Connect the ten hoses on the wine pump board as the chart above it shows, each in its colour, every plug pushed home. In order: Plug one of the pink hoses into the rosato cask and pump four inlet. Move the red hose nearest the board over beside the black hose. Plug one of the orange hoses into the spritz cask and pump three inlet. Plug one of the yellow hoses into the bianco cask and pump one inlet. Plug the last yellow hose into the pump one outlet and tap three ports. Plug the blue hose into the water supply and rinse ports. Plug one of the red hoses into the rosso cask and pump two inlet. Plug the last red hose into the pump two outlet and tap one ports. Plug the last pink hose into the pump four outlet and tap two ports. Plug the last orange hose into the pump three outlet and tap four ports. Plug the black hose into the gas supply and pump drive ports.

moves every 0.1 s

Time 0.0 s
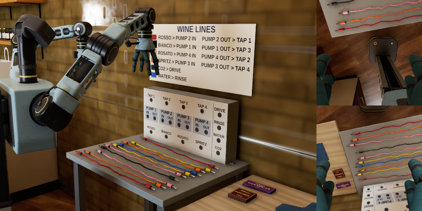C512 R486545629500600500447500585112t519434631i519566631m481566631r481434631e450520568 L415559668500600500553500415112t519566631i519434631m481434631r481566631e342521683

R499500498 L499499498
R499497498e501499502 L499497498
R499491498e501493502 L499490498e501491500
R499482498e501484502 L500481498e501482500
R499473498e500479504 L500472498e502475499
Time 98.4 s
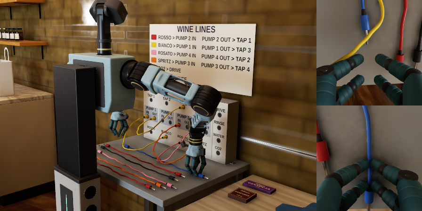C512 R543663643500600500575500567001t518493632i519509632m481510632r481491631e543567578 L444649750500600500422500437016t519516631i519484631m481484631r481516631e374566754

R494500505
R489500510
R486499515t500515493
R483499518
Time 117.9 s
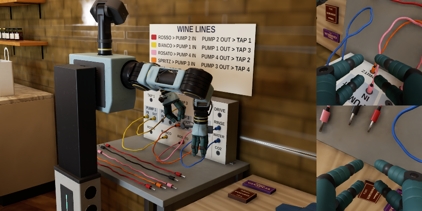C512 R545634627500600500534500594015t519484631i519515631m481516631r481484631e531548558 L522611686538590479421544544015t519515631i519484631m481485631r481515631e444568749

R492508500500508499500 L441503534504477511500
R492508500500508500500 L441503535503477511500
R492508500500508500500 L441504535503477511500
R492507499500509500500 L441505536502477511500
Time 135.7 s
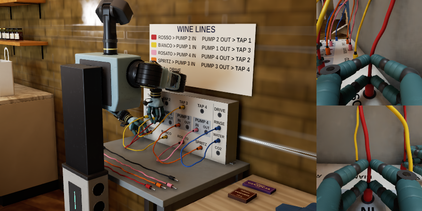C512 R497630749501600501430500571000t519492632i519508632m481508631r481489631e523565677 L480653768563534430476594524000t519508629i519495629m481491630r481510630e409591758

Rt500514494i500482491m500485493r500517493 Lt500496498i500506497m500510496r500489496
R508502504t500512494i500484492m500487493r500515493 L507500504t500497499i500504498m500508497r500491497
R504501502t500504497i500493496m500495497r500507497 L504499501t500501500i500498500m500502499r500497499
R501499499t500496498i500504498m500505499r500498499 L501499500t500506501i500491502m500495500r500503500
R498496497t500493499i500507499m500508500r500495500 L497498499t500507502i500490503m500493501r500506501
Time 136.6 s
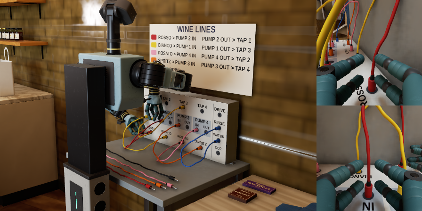C512 R494624745502600502430500571016t518484631i519516631m481516631r481483631e527564675 L473649769563537431475593527014t519515631i519485631m481483631r481516631e398587759

R480475475499501501500r500501500 L460449497510497508500m500501500r500499500e439442507
R486477469498504501500e516492491 L462445492512495511500r500499500
R494479462499507502500e524494485 L467449487512493512500
R503481453499510501500e531494478 L474457481513490513500
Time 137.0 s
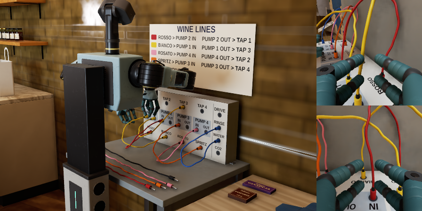C512 R489616736501600501433499574015t519485631i519516631m481516631r481484631e532561672 L460632767561553442462585537014t519515631i519485631m481484631r481516631e377565760

R510485447499513501500 L480467476512487514500
R516487443499516501500 L485476474511485514500
R520490442499517501500 L488483474510484514500
R522492443499518500500 L491487475509484514500
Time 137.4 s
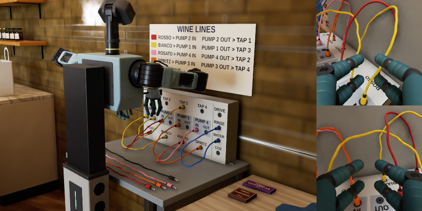C512 R493612720500600502445498584015t519485631i519516631m481516631r481484631e544561661 L456625761560568458444573539015t519515631i519485631m481484631r481516631e367543755

R525496444498517500500 L494489477509484515500
R527499445498518500500 L497490480508484516500
R529503447498518500500 L501492482508484516500
R531506449499518500500 L504493485507484516500
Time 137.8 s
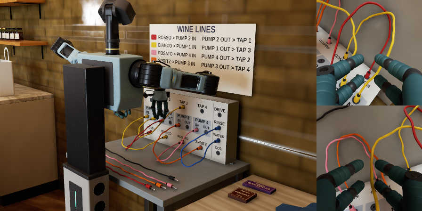C512 R503612700500600501465499594015t519485631i519516631m481516631r481484631e554562646 L454623754551583479423555533015t519515631i519485631m481484631r481516631e368529752

R533510451499517500500e520499442 L507494487506484516500
R535513452499517500500e516500438 L509496489505484516500
R536516453499517500500e511498437 L511498490504484517500
R537517454499518500500e506500436 L512499491503484517500e554474512
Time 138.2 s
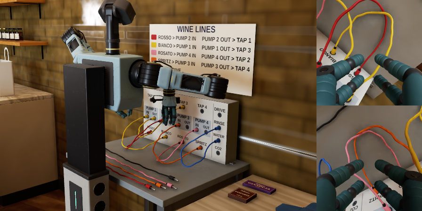C512 R515616685500600501484499599015t519485631i519516631m481516631r481484631e560562626 L457622752536593492409537521015t519515631i519485631m481484631r481516631e382515755

R535518456499518500500 L511501490503483517500
R532519457499519500500 L507505488502483517500e542496513
R528519459499519500500 L500510483501483517500e533509516
R524520461498520500500 L493515479501483517500e529517518
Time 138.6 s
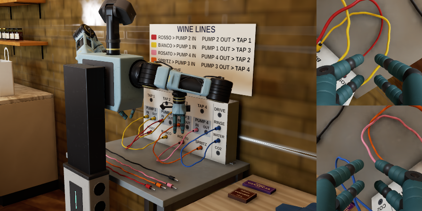C512 R526623672500600501505499600015t519485631i519516631m481516631r481484631e560562605 L458624748517598499402517503015t519515631i519485631m481484631r481516631e397512759

R519518464498519500500 L488518477500484516500e527522518
R515517469499518500500 L487519477500486515500e527521517
R510513476499514500500 L489515482499490511500
R506508486 L492509489499494507500
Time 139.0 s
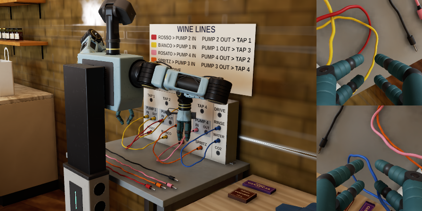C512 R531628662499600500525501597015t519485631i519516631m481516631r481484631e556560592 L454630741501600501401501488015t519515631i519485631m481484631r481516631e406519765

L496504495
hold
hold
hold
